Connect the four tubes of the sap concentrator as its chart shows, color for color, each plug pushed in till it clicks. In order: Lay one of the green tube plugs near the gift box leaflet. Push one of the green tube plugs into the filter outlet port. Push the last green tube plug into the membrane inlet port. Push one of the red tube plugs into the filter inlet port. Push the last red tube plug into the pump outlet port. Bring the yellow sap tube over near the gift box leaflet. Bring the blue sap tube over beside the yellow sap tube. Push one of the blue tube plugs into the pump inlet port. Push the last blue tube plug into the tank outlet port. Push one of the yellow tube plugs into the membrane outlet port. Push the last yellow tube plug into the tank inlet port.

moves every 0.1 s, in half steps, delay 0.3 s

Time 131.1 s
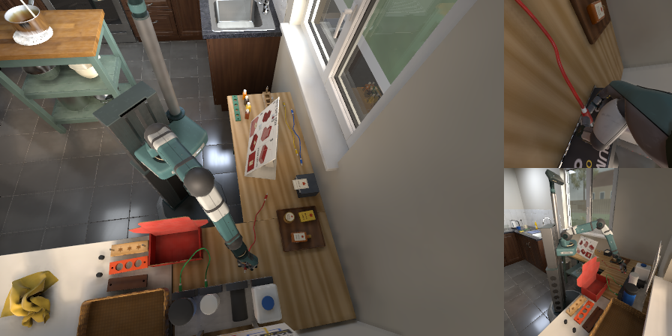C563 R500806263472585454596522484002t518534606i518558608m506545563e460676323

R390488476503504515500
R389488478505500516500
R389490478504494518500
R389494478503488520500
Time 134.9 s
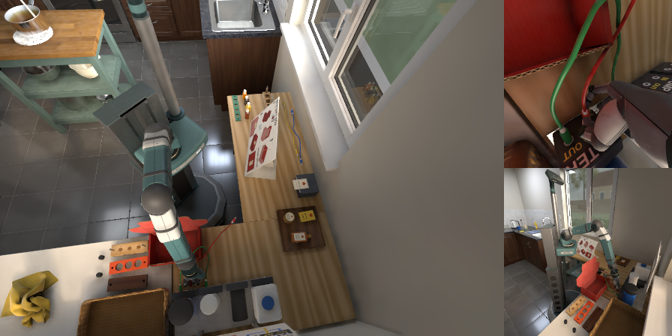C563 R440811246456567439576563515000t516535606i527556608m506545563e432677309

Rt501511494i501489494
hold
hold
hold
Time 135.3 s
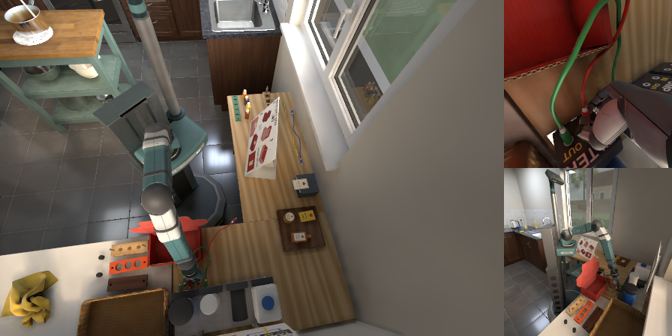C563 R440811246456567439576563515002t521533607i519557607m506545563e432677309

hold
hold
hold
R499500506
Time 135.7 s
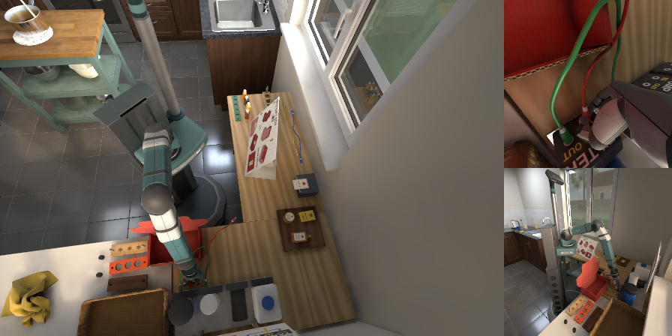C563 R440811246456567439576563515002t522533607i519557608m506545563e432677309

R499498511
R498496512
R498494512t499512493i502490494
hold
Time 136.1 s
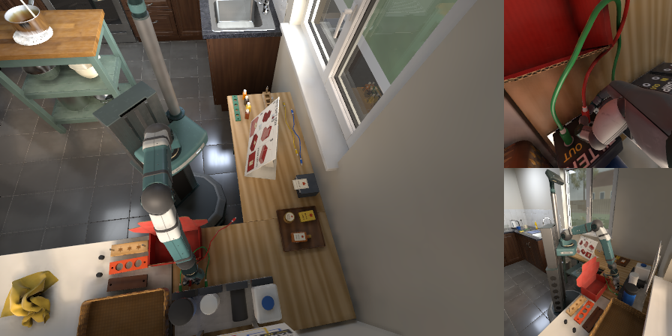C563 R440811247456567439576563515002t522533607i519557608m506545563e432677309

hold
hold
hold
hold
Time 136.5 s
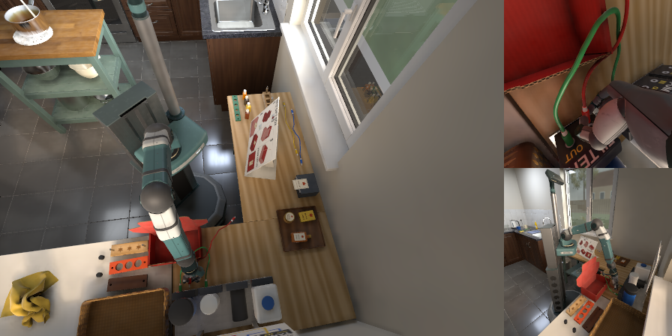C563 R440810249457567439576563515002t521533607i518557608m506545563e432675310

R504496497t498513493i502489494
R507496495
R507500492
R504504493
R504504493
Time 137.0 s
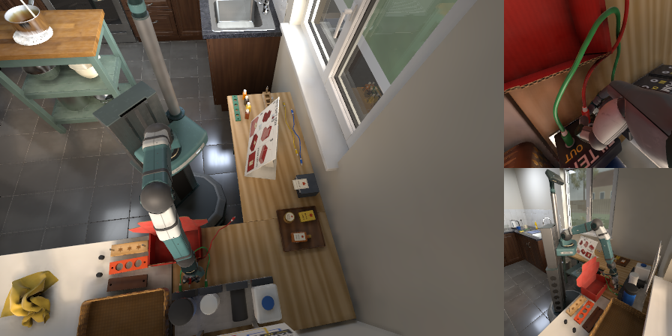C563 R440809248457567439576563515002t521533607i518557608m506545563e433675310

R504504493
R501504494
R500504496
hold
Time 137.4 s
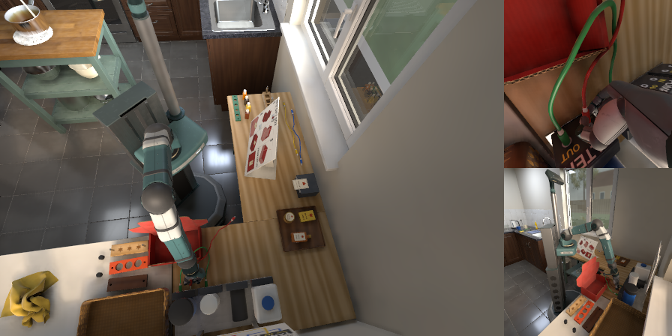C563 R441810247457567440576563515002t520533607i518557608m506545563e433677309

hold
hold
hold
hold
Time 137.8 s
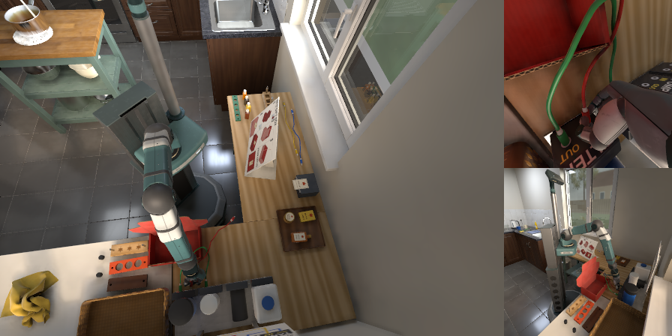C563 R442811246457567440576563515002t520533607i518557608m506545563e433678309

hold
R499500497t499514492i503487492
R498500495
R497500494
R498500492
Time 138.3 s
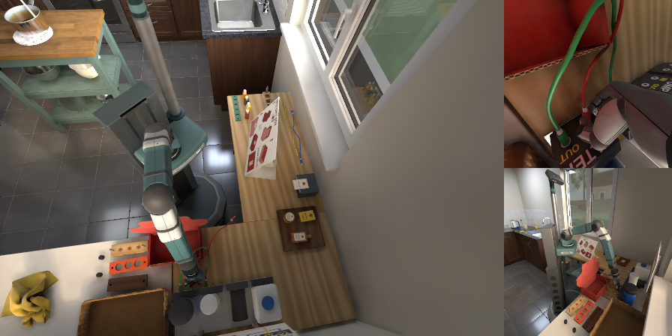C563 R442811246457567440576563515002t520533607i518557608m506545563e433678309

R499500490
R499500490
R499498490
hold
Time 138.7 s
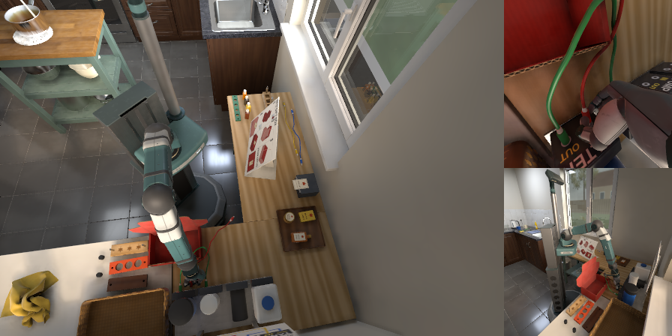C563 R441811245457567440576563515002t520533607i518557608m506545563e433678309

hold
R499500493
hold
hold
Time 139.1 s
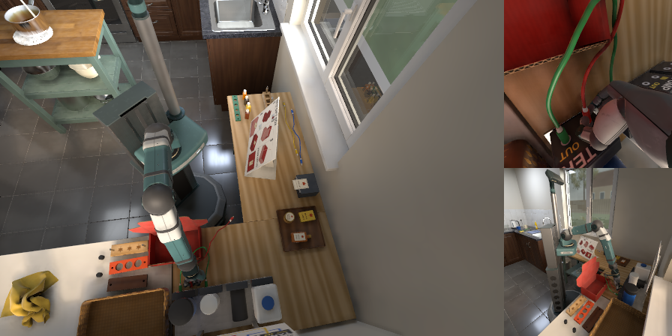C563 R441811245457567440576563515002t520534606i518558608m506545563e433678309

R497500494t499515492i503486491
R495500493
R494498490i503485491
hold
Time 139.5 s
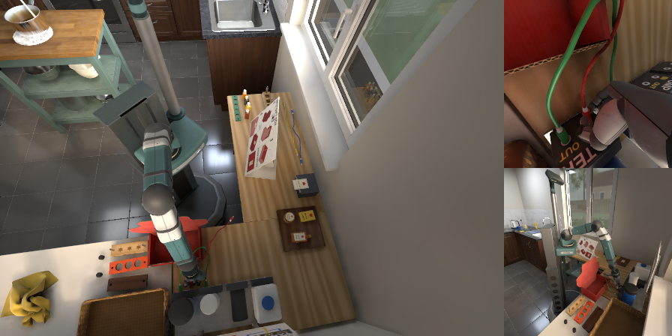C563 R441811245457567439576563515002t519534606i518558608m506545563e433678309

hold
hold
hold
Rt500508496i501492495
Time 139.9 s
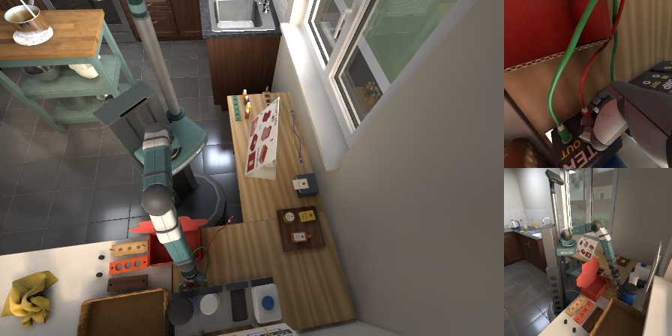C563 R441811244456567439576563515002t518534606i519558609m506545563e432678309

Rt500500501i500499500
R499498497t500498500i500502500
R497498501t500495500i500504500
R497500510t500495501i500504500
R496502520t500498500
R495502525
R495504522t500505500i500494499m500499511
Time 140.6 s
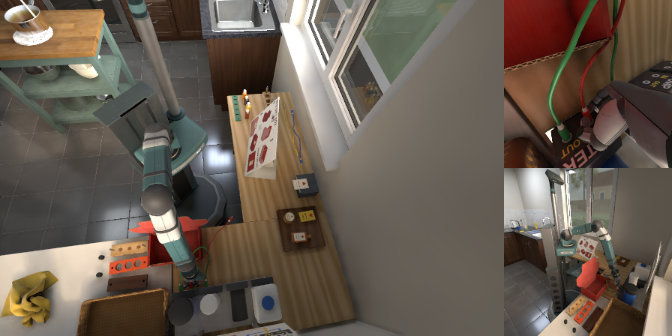C563 R440810244456566439576563515007t518531606i519562609m506545563e432678309

R496504511
Rt500504500i500494499
R499500497i500495500
Rt499502500i500495500
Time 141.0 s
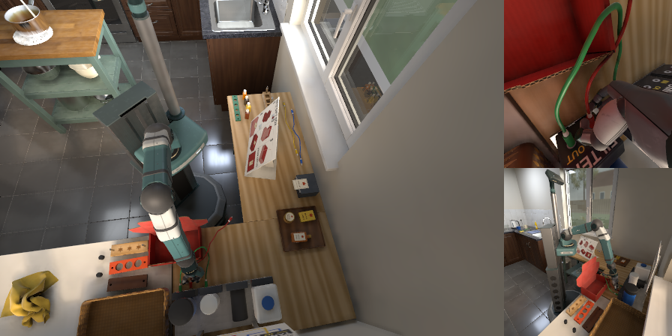C563 R439811249456567439576563515005t518532607i519560608m507543569e432676309

Rt500502500i500501500
Rt500503500i500501500
Rt500504500
hold
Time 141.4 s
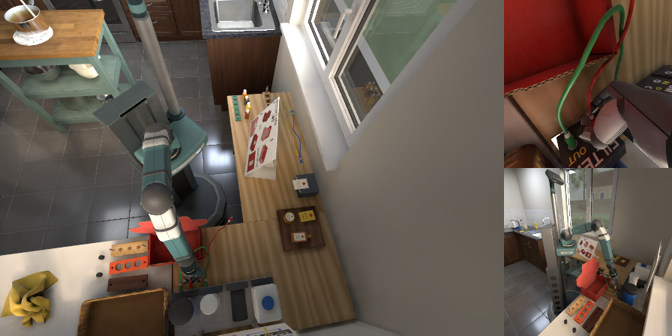C563 R439811249456567439576563515000t518535607i519554608m507543574e432677309

Rt500504500
R501500498t500501498i500497498
Rt500504497i501494497m500500497
R501500498t500505497i501493497
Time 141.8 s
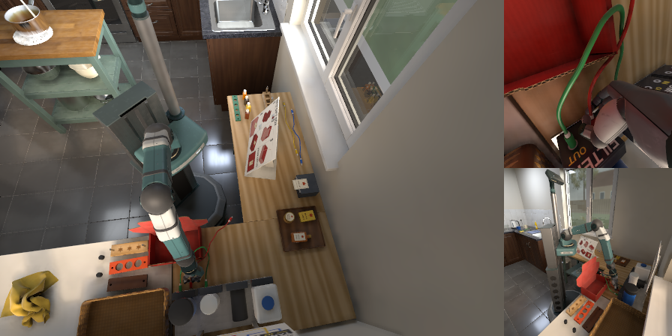C563 R439811249456567439576563515000t518539607i519556608m507544574e432677309

Rm500500497
Rm500500497
Rt501505497i501495497m500500497
Rt501507497i501494497
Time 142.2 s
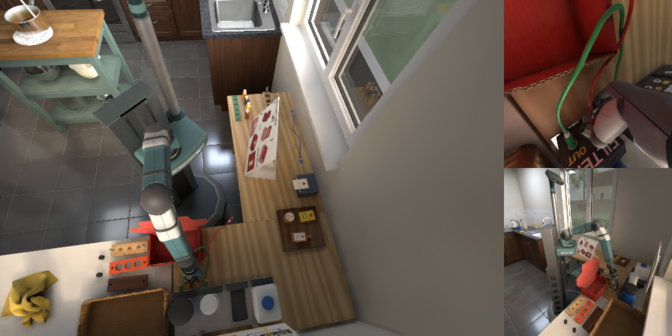C563 R439811249456567439576563515000t518540605i519553607m507544571e432677309

Rt501505497i501496497
R499498502t500498500i500503499m500500502
R503496504t500491502i499509500m499501504
R504492505t499489502i498510501
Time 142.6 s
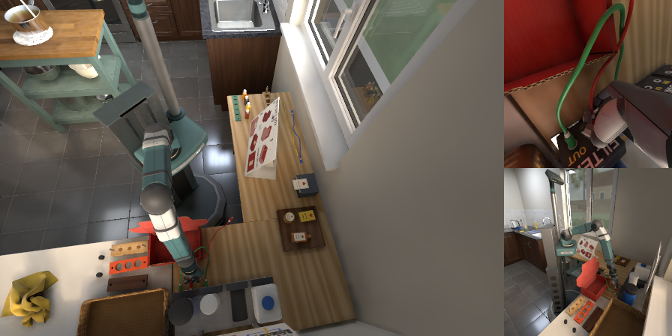C563 R439811249456567439576563515000t518541605i519552607m507544568e432677309

R505492503i498509501m500500502
Ri499505501m500500502
Rt500499500i500501500
Rm500500502
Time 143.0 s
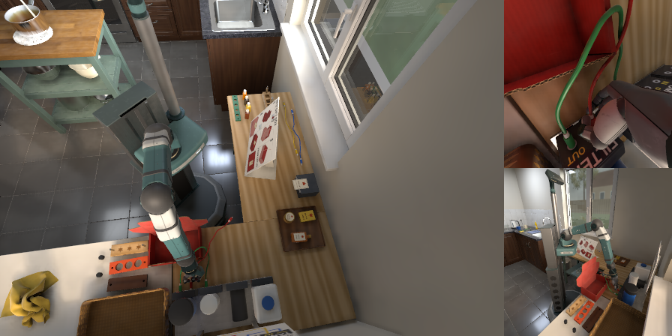C563 R440810249457567439576563515005t518533606i518561607m506544572e433676310

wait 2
Rt500505500i500495500
R501500498
Ri500495500
R499500497i501495500
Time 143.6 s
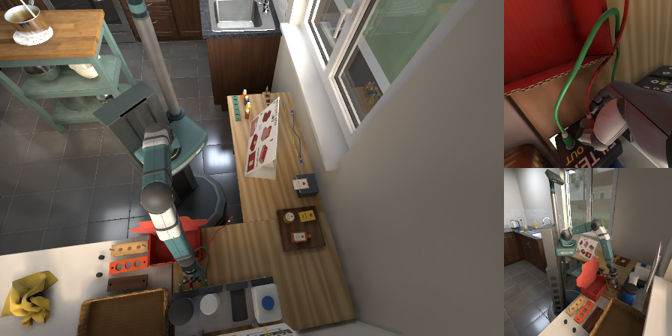C563 R440810249457567439576563515008t517531607i518563608m506544574e433676310

R499498497t500501500i500500499
Rt500497499i500499499
Rt501502497i501495497m500500498
Rt501508495i502489495m500500497
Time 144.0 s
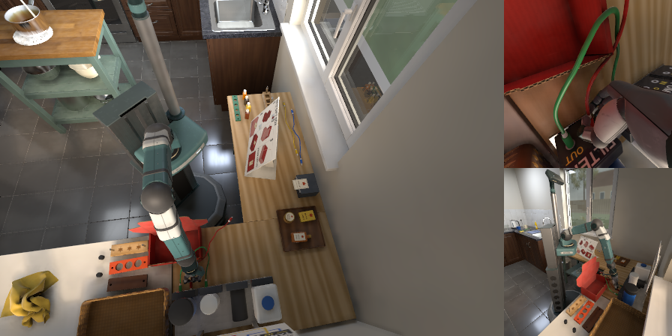C563 R440810249457567440576563515000t517536607i518558608m506544574e433676310

Rt501511494i502487493m500500497
Rt501508497i502490496m500500497
Ri499492496m500500497
R501498503t500503500i496496499m500500497
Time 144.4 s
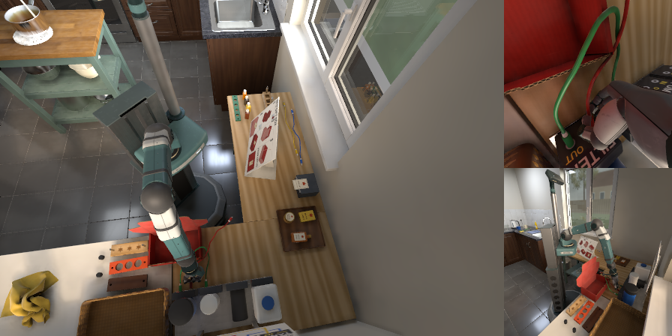C563 R440810249457567439576563515000t518537604i519556607m506544572e432676310

Rt500505498i498493497m500500497
R502498501t501507497i501491496m500500497
Rt501509496i502489494m500500497
R501498498t502511495i503488493m500500497
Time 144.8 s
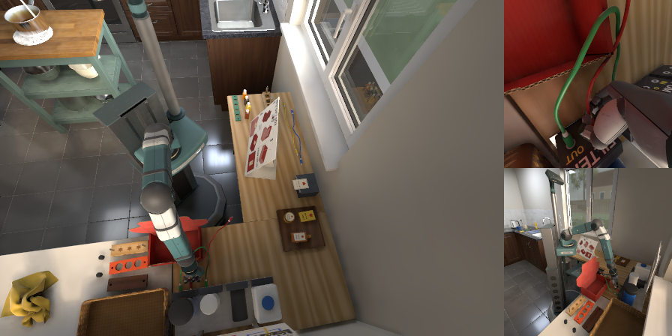C563 R440810249457567439576563515000t518538605i519555608m506544568e432676310

Rt501507497i501492495m500500497
Rt501505498i500493497
Rt501507497i502492496m500501498
Rt502508496i502490494m500501499
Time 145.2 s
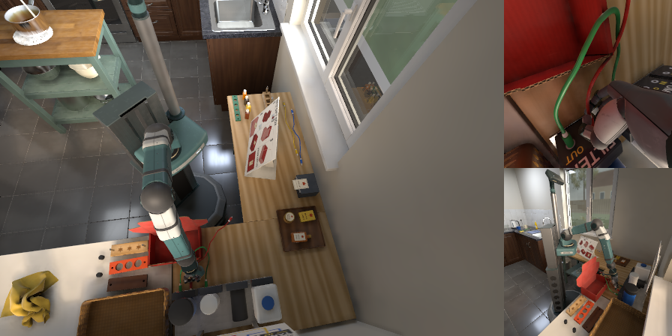C563 R440810249457567439576563515000t517538605i519555608m506544565e432676310

Rt501510495i501489493
R501500498t502512494i501487492
R499504497t502513493i500486491
R496506495
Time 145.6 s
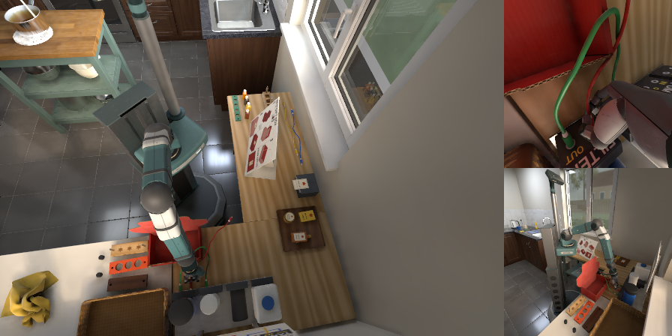C563 R440810249457567439576563515000t518538605i522555608m506545562e432676310

R498504492t502513493
R500500488
R502498485
R503498481
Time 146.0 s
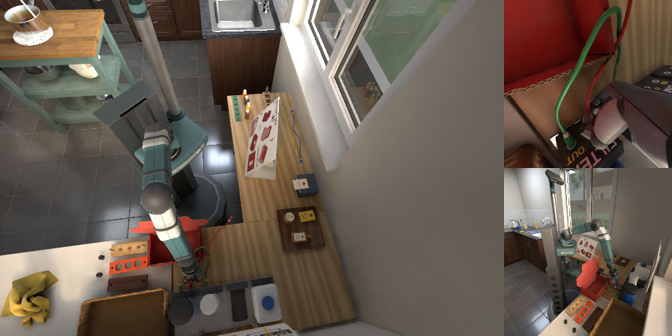C563 R439811249456567439576563515000t518538605i519554607m506545562e432677309

R503498479
R503496474
R505496471
R504494468
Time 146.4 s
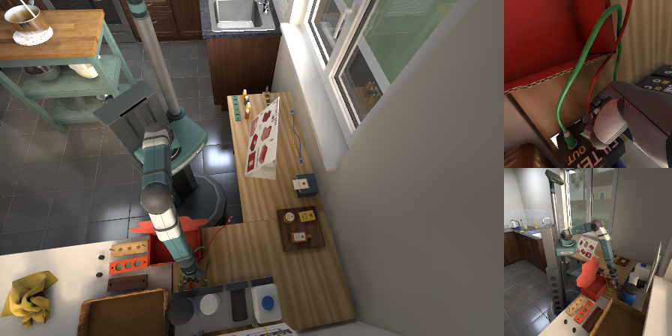C563 R439811248456567440576564515000t518538604i519554606m506545562e432677309

R504494468
hold
Rt501512496i502487495
hold
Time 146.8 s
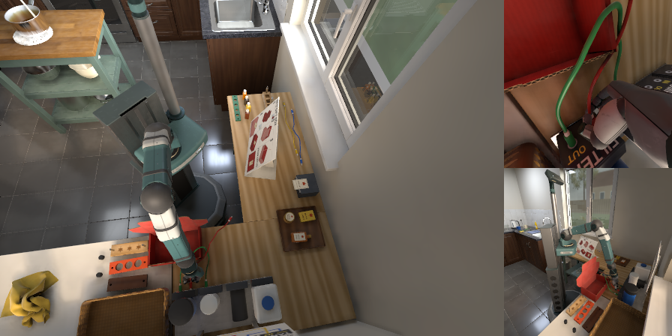C563 R439811248456567440575564516000t518539603i519554605m506545562e432677309

hold
R506494469498502499500t501513495i502486494
R508492468
R509492464
hold
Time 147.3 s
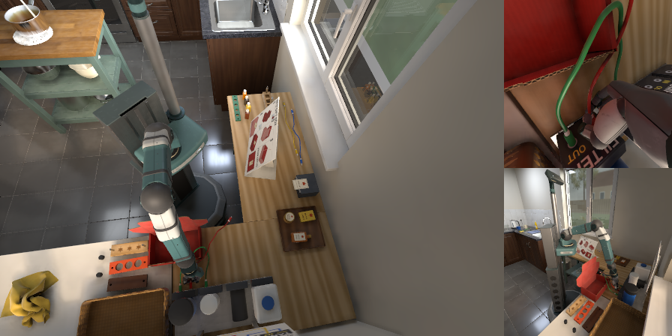C563 R439811248456567440576564516000t519539603i520554605m506545562e432677309

R508492461
hold
hold
R505494466
R504496472
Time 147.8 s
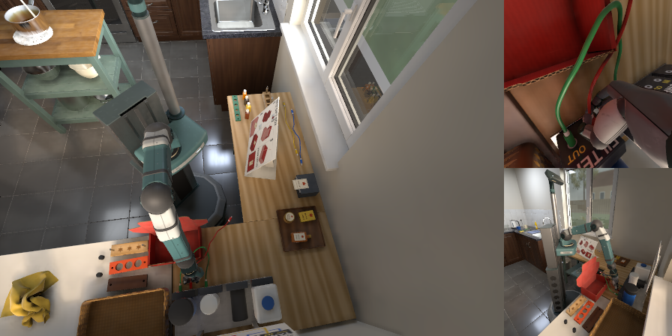C563 R439811248456567440576564516000t519539603i520554605m506545562e432678309

R501498473
R499500472
R500498470
R502496467
R503496465
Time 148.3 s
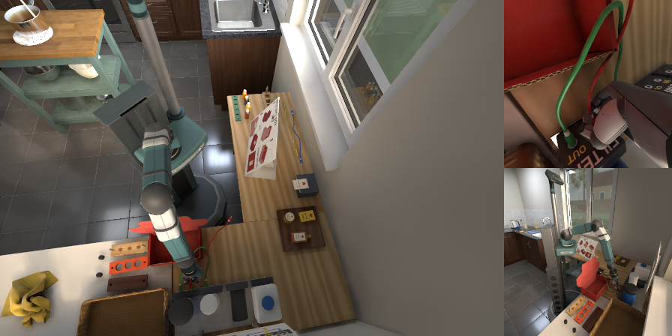C563 R439811248456567440576564515000t518539603i519554605m506545562e432678309

R504494463
hold
R503494465
hold
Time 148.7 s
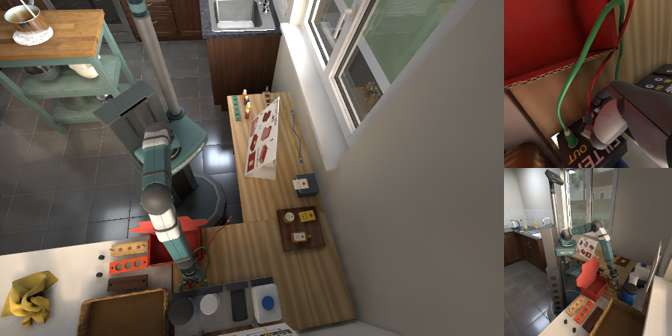C563 R439812247456567440575564516000t518539603i519554605m506545562e432678309

hold
R504494463
R502494463
R502496463
R502492467
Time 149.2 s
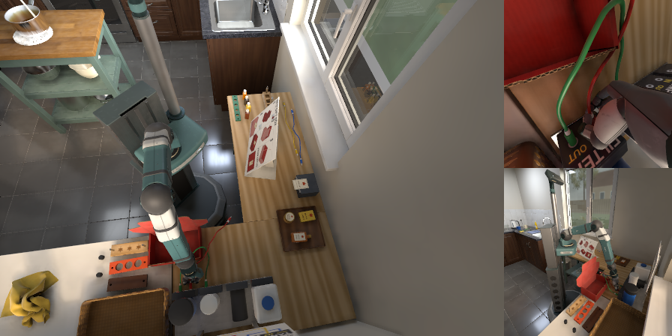C563 R439812247456567440575564516000t518539603i520554605m506545562e432678309

hold
hold
R503494479
R502498488i502486494
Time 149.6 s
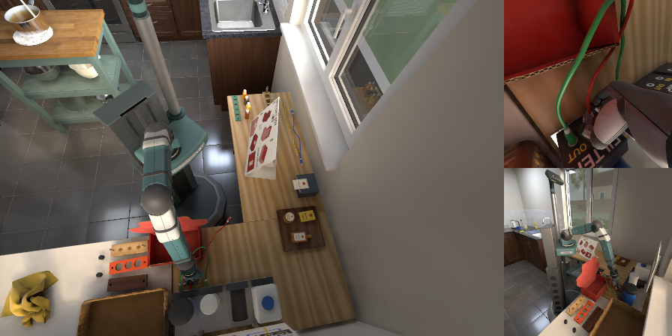C563 R439812246456567440575564516000t518539603i519554605m506545562e432679308

R500498491t501507497i501492496m500499503
R502496496t500497501i499503500m500498507
R509486509t499490503i498511502m500500507
R516470525501500498500t499488504i498512502m500500505
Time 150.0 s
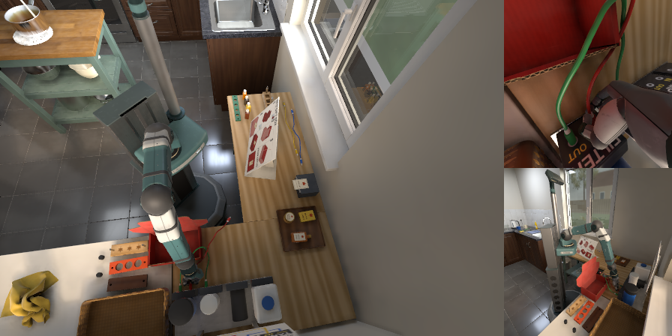C563 R439812247456566439576564515000t518539604i519554606m506545563e432678309

R523448540501500498500i499510500
R528432545502500496500t500496500i500504500m500500505
R534418537502500496500i500500499m500500504
R542416528500500496500i500498500
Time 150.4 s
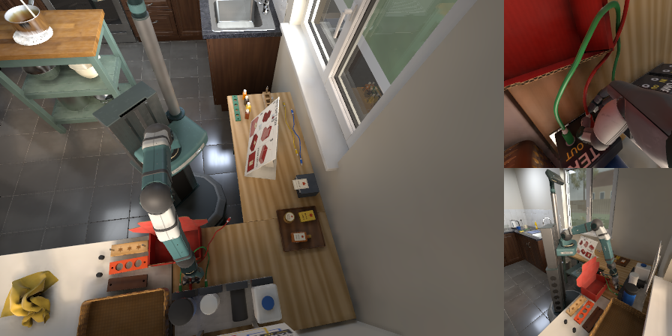C563 R441807250457567439576563515011t517529607i517566608m506544570e433671312

R564436529500504491500
R584462535502508488500
R594482536503510486500
R598492538504512484500
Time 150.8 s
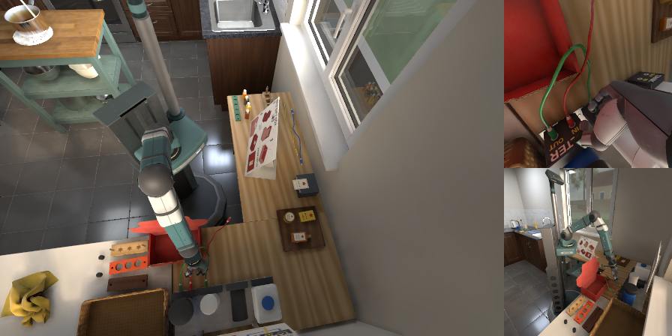C563 R449790257459568439579560515013t517527606i517567607m506544574e436657322

R601494540504512484500
R600494546505512482500
R593496556506516481500
R581500568507520479500
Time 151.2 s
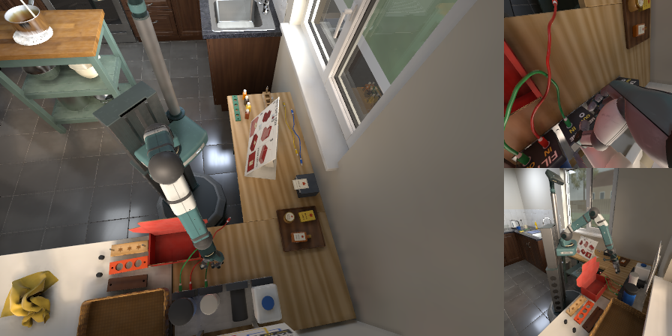C563 R469787266463574444586550509013t517527606i517566608m506544574e445655328

R566506582510522478500
R552510593512524479500
R534514599512524479500
R520518600513526477500
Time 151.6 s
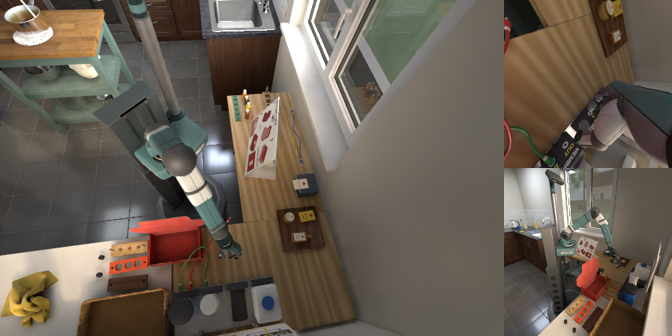C563 R488787279467582453593537500013t517527606i517566608m506544574e453654334

R507522602514526478500
R497526601513524480500t500498500i500502500
R482534595512522482500
R469542586513522484500
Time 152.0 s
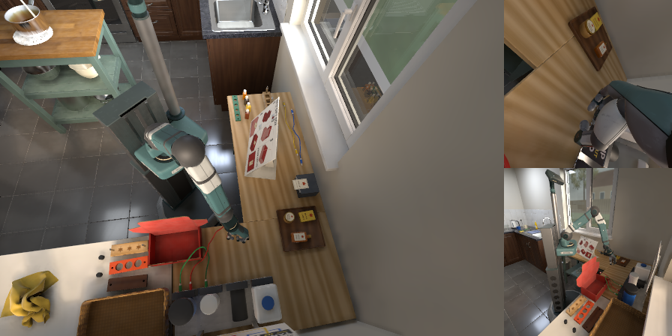C563 R494790300474590466596522485013t517527606i517566608m506544574e459652341

R460544569511520488500
R458540552507514492500
R464532537506510494500
R473522524502508496500
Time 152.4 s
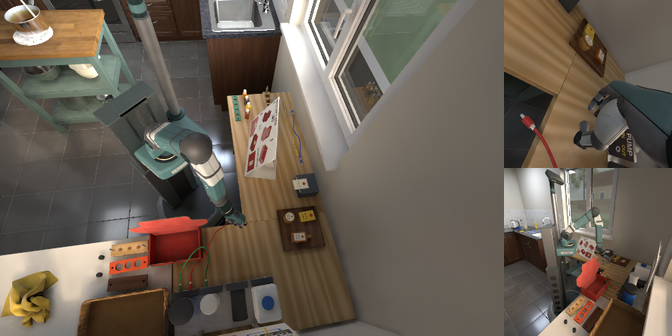C563 R489798320481596479595512470016t517525606i517568608m506544574e464657342

R485512510501504498500
hold
R500500500
hold
